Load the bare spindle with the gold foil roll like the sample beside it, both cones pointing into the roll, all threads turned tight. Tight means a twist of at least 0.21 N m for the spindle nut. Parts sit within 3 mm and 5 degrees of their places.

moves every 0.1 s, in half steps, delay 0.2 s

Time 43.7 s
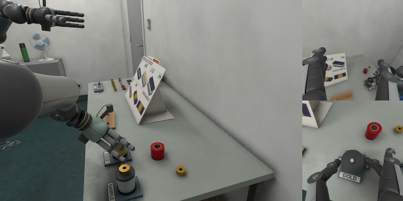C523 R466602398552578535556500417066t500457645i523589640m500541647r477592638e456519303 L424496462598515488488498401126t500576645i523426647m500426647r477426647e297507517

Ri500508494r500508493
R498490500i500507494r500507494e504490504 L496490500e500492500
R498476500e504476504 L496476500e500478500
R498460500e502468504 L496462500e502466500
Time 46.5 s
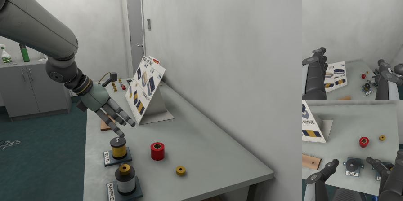C523 R475576395546584530537513408064t500458645i523603629m500540647r477603629e455486302 L424465462598515488488498401126t500576645i523426647m500426647r477426647e297477517

R583544463515576546500i500500501m500499500
R583544461511582545500t500502500m500498500
R581542462505584543500t500501500m500498500
R582542465500584540500t500507499i500498502m500490498r500498501
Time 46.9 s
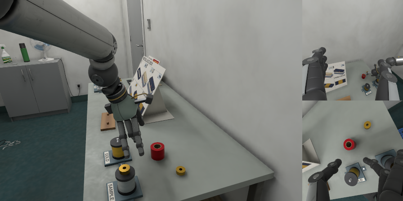C523 R496589384525595517465525410054t500463645i523602629m500534647r477603629e457488306 L424465461598515488488498401126t500576645i523426647m500426647r477426647e297477517

R582544465496582536500t500501500i500501499m500499500r500500499
R576540466495574528500t500501500m500499500r500501499
R570538465491566523500t500501500m500503501e522526595
R560530470492550517500e520516597
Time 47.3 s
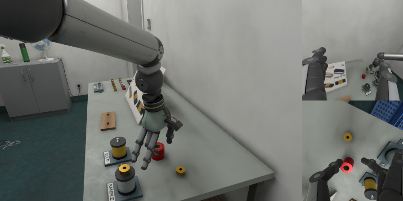C523 R511597378508599506421510440047t500465645i523601630m500530646r477602629e463494321 L424466462598515488488498401126t500576645i523426647m500426647r477426647e297477517

R547520479493532509500
R528510485496518504500
hold
R498496496498500498500
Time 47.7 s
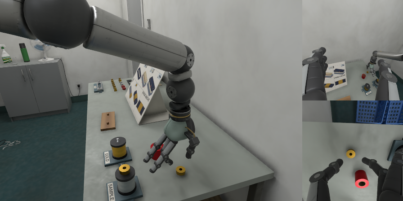C523 R522603373499600501407499464048t500466645i523601630m500532647r477603629e466498338 L424466462598515488488498401126t500576645i523426647m500426647r477426647e297477517

hold
R498498498
R498498500
hold
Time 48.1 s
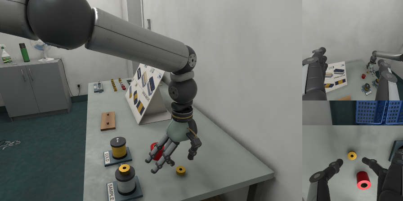C523 R522603373500600500407500464048t500466645i523601630m500532647r477603629e466498338 L424465461598515488488498401126t500576645i523426647m500426647r477426647e297477517

hold
hold
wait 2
R496500500
R496518504500494500500
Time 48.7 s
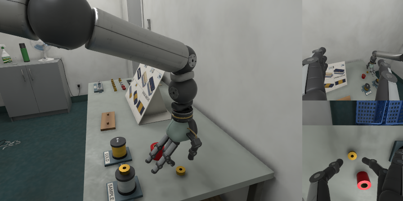C523 R522603373500600500407500464048t500466645i523601630m500532647r477603629e466498338 L424465461598515488488498401126t500576645i523426647m500426647r477426647e297477517

R495536510500490500500t500501500m500498500
R497540510500490500500t500504500m500495500
R495536506500492498500
R496528502500494498500t500504500m500495500
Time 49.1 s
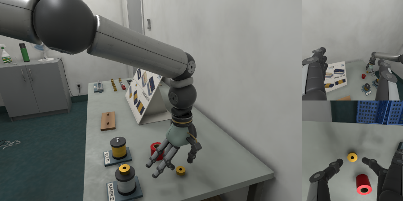C523 R522611375499600500409499458044t500468645i523601630m500529647r477603629e465502343 L424465462598515488488498401126t500576645i523426647m500426647r477426647e297477517

R496518500t500504500m500495500
R496508500t500504500m500495500
Rt500504500m500495500
Rt500504500m500495500
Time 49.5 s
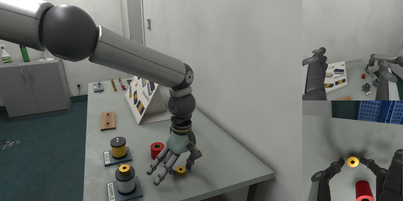C523 R522615375500600500410500457035t500471645i523601630m500524647r477603629e464504345 L424465461598515488488498401126t500576645i523426647m500426647r477426647e297477517

Rt500504500m500495500
Rt500504500m500495500
Rt500501500m500499500
Rt500504499i500501499m500494498r500498501
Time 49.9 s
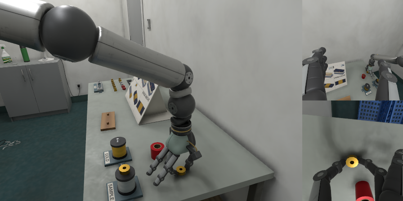C523 R522615375500600500410500457027t500475645i523601630m500520647r477603629e464504345 L424465461598515488488498401126t500576645i523426647m500426647r477426647e297477517

Rt500508498i500498502m500487495r500495505
Rt500512496i500494505m500482492r500494505
R496496500i500492506m500483493r500494505
Rt500512496i500492506m500483494r500494505 L496498500
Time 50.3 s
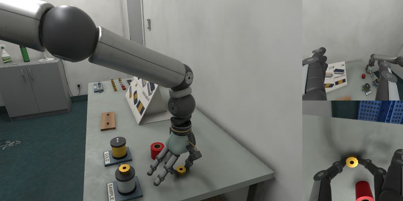C523 R522615375500600500410500457025t500476645i523599632m500518646r477599632e464504345 L424465461598515488488498401126t500576645i523426647m500426647r477426647e297477517

Ri500493505r500494505
Ri500493504r500493505
Ri500493504r500493505
R496486500
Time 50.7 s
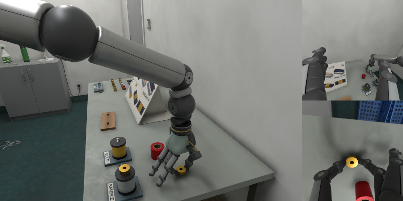C523 R522615375500600500410500457024t500476644i523590639m500518646r477592638e464504345 L424465461598515488488498401126t500576645i523426647m500426647r477426647e297477517

R496470500i500493503r500496502
R492450503500490500500i500494503r500499501
R485432508500470500500i500494503r500499500
R470428519500446500500i500496502r500498501
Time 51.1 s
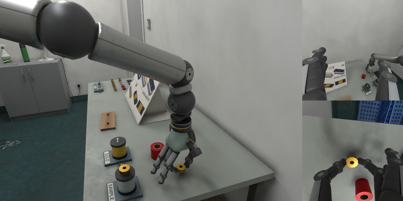C523 R521609375500600500411500454024t500476644i523582643m500518646r477587641e465501341 L424465462598515488488498401126t500576645i523426647m500426647r477426647e297477517

R452434533500424500500
R439448542500410500500r500497502
R435464545498406500500
R433472545500406500500
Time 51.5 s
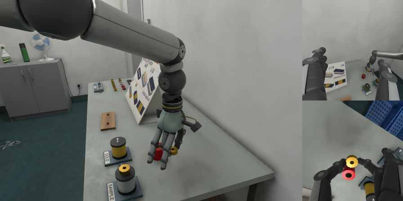C523 R510595383500600500456500410024t500476644i523578645m500518646r477584643e466492333 L424465461598515488488498401126t500576645i523426647m500426647r477426647e297477517

R431476541500406500500
R430474535500406500500r500501499
R426472530500406500500e504478502
R423472522500404500500
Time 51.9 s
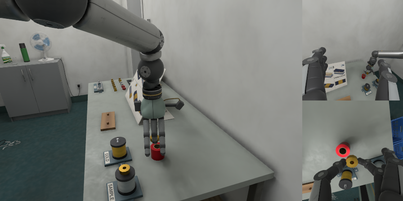C523 R498590390500600500517500401024t500476644i523578645m500518646r477583643e466488331 L424465462598515488488498401126t500576645i523426647m500426647r477426647e297477517

R420470517500404500500r500498501
R416476517500408500500
R413486521500412500500
R421498522498428502500
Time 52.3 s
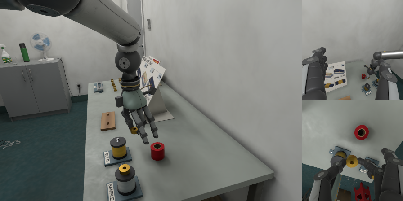C523 R480585395501600500579500438024t500476644i523578645m500518646r477583643e466484329 L424465461598515488488498401126t500576645i523426647m500426647r477426647e297477517

R437504521500454502500
R460506516500480500500
R483502504500494500500
hold
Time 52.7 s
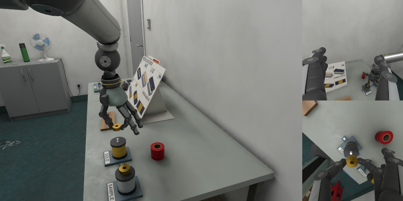C523 R467585399500600500596500471024t500476644i523578645m500518646r477582644e467484332 L424465462598515488488498401126t500576645i523426647m500426647r477426647e297477517

hold
hold
hold
hold
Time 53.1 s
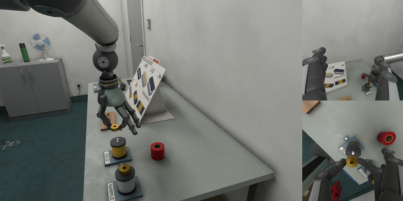C523 R467585399500600500596500472024t500476644i523578645m500518646r477582644e467485332 L424465461598515488488498401126t500576645i523426647m500426647r477426647e297477517

R500498502
hold
hold
R498498498
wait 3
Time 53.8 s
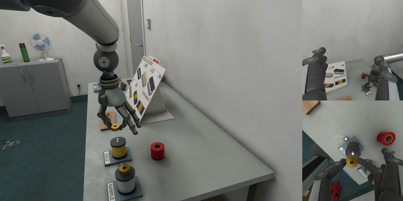C523 R467585399500600500596500472024t500476644i523578645m500518646r477582644e467485332 L424465462598515488488498401126t500576645i523426647m500426647r477426647e297477517

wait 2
R498512498
R500526498
R500532498
R498528498
R498520498
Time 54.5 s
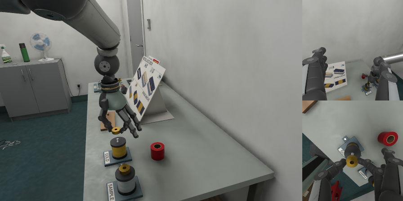C523 R468590399500600500596500472024t500476644i523578645m500518646r477582644e467487333 L424465462598515488488498401126t500576645i523426647m500426647r477426647e297477517

R498510500
R498504500
R498500498
hold
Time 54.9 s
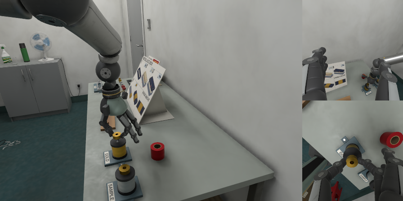C523 R468594399500600500596500472024t500476644i523578645m500518646r477582644e467488333 L424465462598515488488498401126t500576645i523426647m500426647r477426647e297477517

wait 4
R498500500
R498502500
R498504500
R498504500
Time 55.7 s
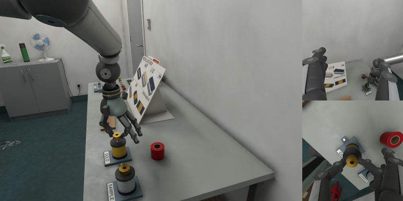C523 R468594399500600500596500472024t500476644i523578645m500518646r477582644e467488333 L424465462598515488488498401126t500576645i523426647m500426647r477426647e297477517

R498504500
R498504500
hold
hold
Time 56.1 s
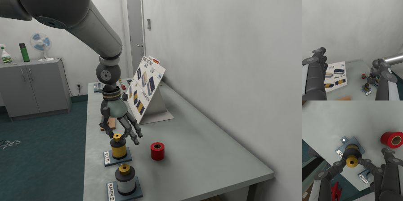C523 R468596399500600500596500472024t500476644i523578645m500518646r477582644e467489334 L424465462598515488488498401126t500576645i523426647m500426647r477426647e297477517

hold
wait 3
R498500500500544500500e501500506
R496498498500586500500
R496498498500602500500
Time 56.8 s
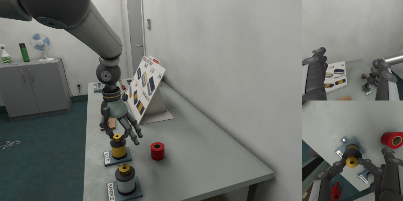C523 R468596399500600500591500460024t500476644i523578645m500518646r477582644e467489334 L424465462598515488488498401126t500576645i523426647m500426647r477426647e297477517

R496500500500602500500
R496498500500602500500
R496498500502604500500
R496498500502602500500e500504504
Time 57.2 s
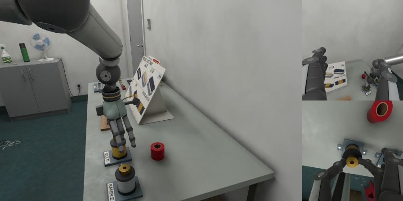C523 R468596398500600500527500404024t500477644i523578645m500519646r477582644e466491333 L424465461598515488488498401126t500576645i523426647m500426647r477426647e297477517

R496498500500602500500
R496498502500604500500
R496498502500602500500
R496498502502602500500
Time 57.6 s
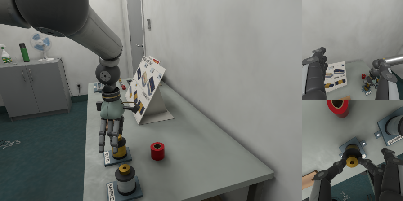C523 R467596398500600499452500412024t500477644i523578645m500519646r477582644e466493332 L424465461598515488488498401126t500576645i523426647m500426647r477426647e297477517

R498498502502602500500
R498498502500602500500
R498498504500602500500
R498498504502602500500e500504504
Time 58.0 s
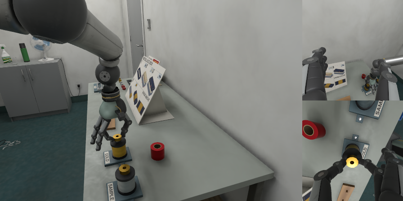C523 R467596398500600500407500462024t500476644i523578645m500519646r477582644e465495332 L424465461598515488488498401126t500576645i523426647m500426647r477426647e297477517

R500498502502604500500
R500498502500602500500
R500498502500602500500
R500500502500602500500
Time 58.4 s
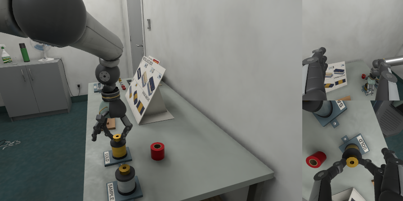C523 R467596399500600500407500538024t500477644i523578645m500519646r477582644e465497331 L424465461598515488488498401126t500576645i523426647m500426647r477426647e297477517

R500498502500604500500
R500498502500604500500e500504502
R502500500502604500500
R502498500500602500500
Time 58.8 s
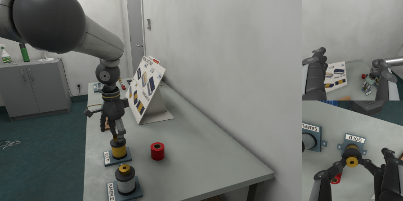C523 R467596399499600500461500592024t500476644i523578645m500518646r477582644e464498331 L424465462598515488488498401126t500576645i523426647m500426647r477426647e297477517

R500498500500602500500
R500500500500604500500e502496504
R500500498500602500500
R500498498500602500500e502498504
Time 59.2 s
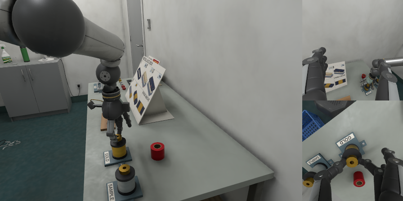C523 R467596399500600500537500593024t500476644i523578645m500518646r477582644e464499331 L424465462598515488488498401126t500576645i523426647m500426647r477426647e297477517

R500498498500604500500
R500500498500604500500
R500500498500594500500t500509498m500487496r500499500
R498500498500560500500t500503499m500496499
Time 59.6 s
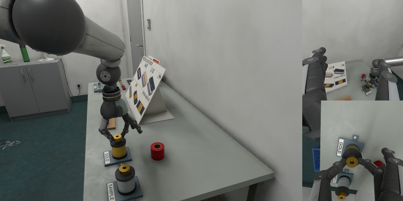C523 R468596399500600500592500540024t500476644i523578645m500518646r477582644e464500331 L424465462598515488488498401126t500576645i523426647m500426647r477426647e297477517

R498500498500526500500t500499500m500501500r500501500
Rr500501500
Rt500499500m500501500
Rt500499500
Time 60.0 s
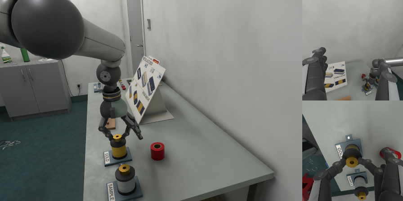C523 R468596399500600500599500513028t500474645i523578645m500520647r477582644e464501330 L424465462598515488488498401126t500576645i523426647m500426647r477426647e297477517

Rt500497500m500503500
Rt500493500i500508496m500508500r500507496
Rt500493500i500514492r500513491
Rt500496500i500514492r500514490
R498496500500496500500t500499500i500513491r500513490
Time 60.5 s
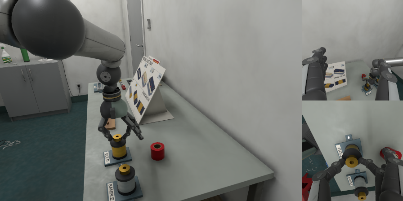C523 R468596399500600500599500513039t500469645i523584642m500526647r477587641e464501330 L424465462598515488488498401126t500576645i523426647m500426647r477426647e297477517

R498496500500462498500t500502500i500511492r500510493
R496498500500420498500i500509493
R496498500500396500500r500504497e505488511
R498498502500392500500i500504497
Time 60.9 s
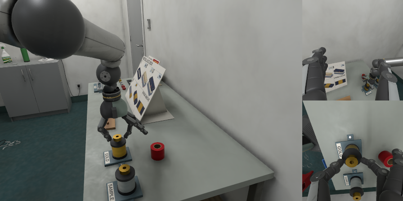C523 R468596399500600500591500542041t500469645i523599632m500528647r477601631e464500330 L424465462598515488488498401126t500576645i523426647m500426647r477426647e297477517

R498498502500394500500
R496498500500394500500
R496498500500390498500
R498498500500390498500
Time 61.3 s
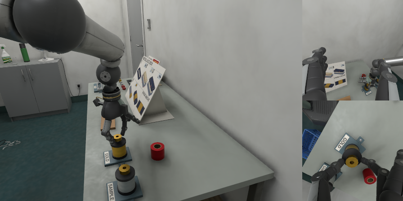C523 R467596399500600500532500595041t500470645i523603629m500528647r477603629e464498331 L424465462598515488488498401126t500576645i523426647m500426647r477426647e297477517

R498498500500392500500e505486509
R496498500500390500500
R496496500500390498500
R498498498500390498500
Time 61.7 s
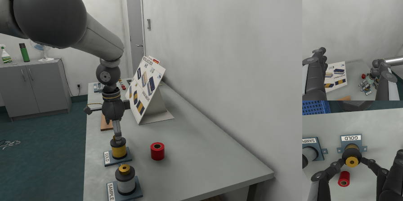C523 R467596399500600500442499582041t500470645i523603629m500528647r477603629e465496332 L424465462598515488488498401126t500576645i523426647m500426647r477426647e297477517

R498498498498392500500
R498498498498390500500
R498498500500394498500
R498498500500392498500e504486504
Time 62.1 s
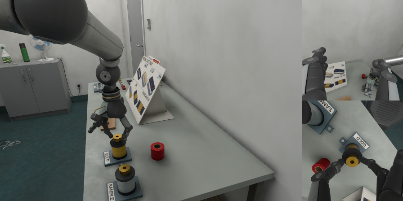C523 R467596399499600500403500523041t500470645i523603629m500528647r477603629e466495332 L424465462598515488488498401126t500576645i523426647m500426647r477426647e297477517

R496498498500392500500
R498498500500392500500
R498498498500392500500
R498498498500392498500
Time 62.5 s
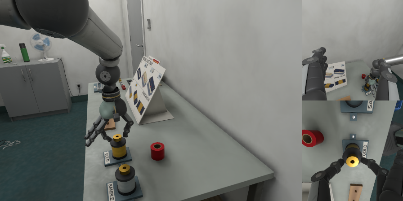C523 R467596399500600500423500436041t500470645i523603629m500528647r477603629e466492333 L424465462598515488488498401126t500576645i523426647m500426647r477426647e297477517

R498498498500392498500e503488508
R498498498500392500500
R500498500500392500500
R500498500500390498500
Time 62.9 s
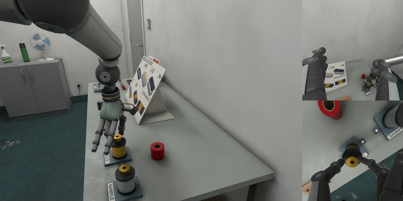C523 R467596399500600500484500401041t500470645i523603629m500528647r477603629e466490333 L424465462598515488488498401126t500576645i523426647m500426647r477426647e297477517

R498498502500390498500
R498498500500394500500m500499500e504484515
R498498500500392500500t500504500m500495500
R498496500500392498500t500508500m500492500
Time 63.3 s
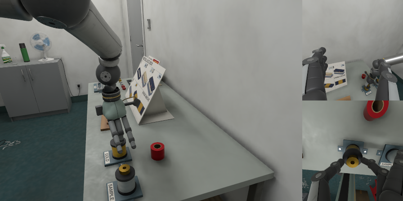C523 R467596399500600500562500421041t500470645i523603629m500528647r477603629e467488335 L424465462598515488488498401126t500576645i523426647m500426647r477426647e297477517

R498498500500430498500t500511500m500489500
R498498500500472500500t500511500m500493500
Rt500499500m500498500
Rt500503499i500499501m500491497r500499501
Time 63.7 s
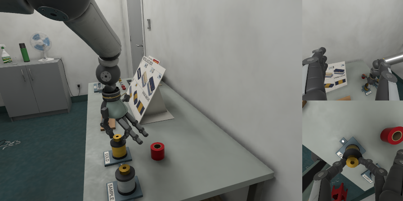C523 R468596399500600500593500464027t500477645i523603629m500521647r477603629e467486335 L424465462598515488488498401126t500576645i523426647m500426647r477426647e297477517

Rt500509496i500496503m500482493r500496503
Rt500515494i500493506m500476489r500493506
R498498500500516500500m500478490
R496498498500558500500t500515495i500494505m500477491r500494505
R496498498500594500500i500494505r500494505
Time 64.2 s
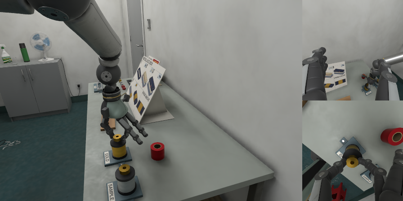C523 R468596399500600500593500462024t500477645i523598633m500519646r477598633e467486335 L424465462598515488488498401126t500576645i523426647m500426647r477426647e297477517

R496498498500606500500i500493505r500494505
R496498500500608500500
R496498500500606500500e500506504
R496498500500608500500r500498501
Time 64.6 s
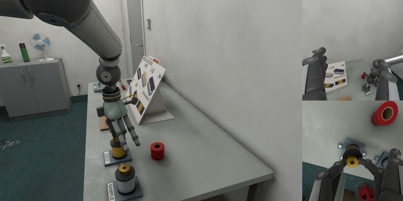C523 R468596399500600500548500412024t500478644i523590639m500519646r477591638e467489334 L424465462598515488488498401126t500576645i523426647m500426647r477426647e297477517

R496498500500608500500r500497502
R496498502502606500500
R496498502502610500500r500497502
R496498502500608500500r500499501
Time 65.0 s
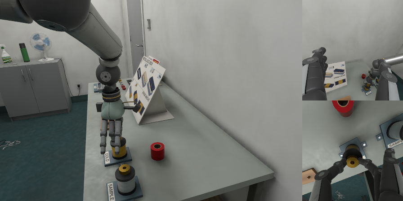C523 R467596399500600500468500405024t500478644i523586642m500519646r477588640e466491333 L424465462598515488488498401126t500576645i523426647m500426647r477426647e297477517

R496498502500608500500e500506504
R496498502502608500500
R498498504502606500500r500502499
R498498504500608500500
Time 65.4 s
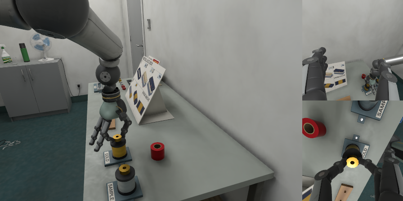C523 R467596398500600500409500459024t500478644i523586642m500519646r477587641e466493332 L424465461598515488488498401126t500576645i523426647m500426647r477426647e297477517

R498498504500606500500
R498498504502610500500e500504502
R500498502502608500500
R500498502500608500500
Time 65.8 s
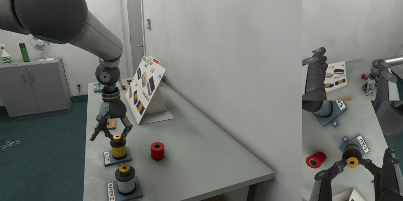C523 R467596399500600500408500538024t500478645i523586642m500519646r477588641e465495332 L424465461598515488488498401126t500576645i523426647m500426647r477426647e297477517

R500498502500606500500
R500498502500606500500
R500498502500608500500
R500498500502608500500
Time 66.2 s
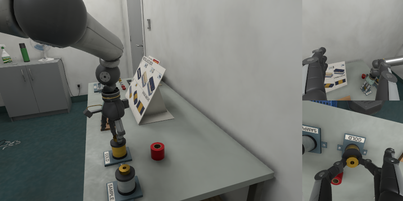C523 R467596399500600500465500594024t500477645i523586642m500519646r477588641e465497332 L424465462598515488488498401126t500576645i523426647m500426647r477426647e297477517

R500498500502606498500e500502502
R500498500500608500500
R500498500500608500500
R500498498500610500500
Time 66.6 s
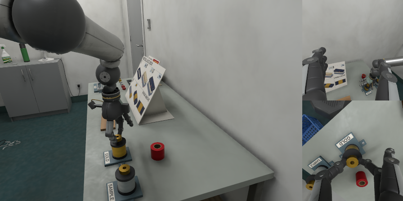C523 R467596399500600500544500590024t500477645i523586642m500519646r477588641e464498331 L424465462598515488488498401126t500576645i523426647m500426647r477426647e297477517

R500498498500610500500
R500498498500594500500t500509497i500502499m500486495
R498498498500552500500t500502500i500501500m500498500r500501500
R498498498500516500500t500499500m500501500
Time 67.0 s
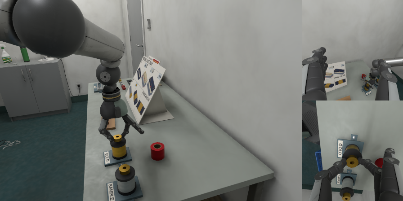C523 R467596399500600500595500530024t500477645i523586642m500519646r477588641e464501331 L424465462598515488488498401126t500576645i523426647m500426647r477426647e297477517

hold
Rt500499500m500500499
Ri500501500m500501500r500499501
Rt500496500i500502499m500504500r500501500
